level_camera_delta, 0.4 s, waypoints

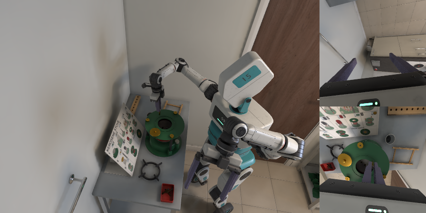R 35 1105 1063, 11 99 -4, 37 0 93, 9. L 192 780 348, -31 83 -47, 95 24 -20, 128. Base. Camera 1398, 3 71 70, 100 -4 0

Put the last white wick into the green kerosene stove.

R559529447499437499491 L500500500 B500500500
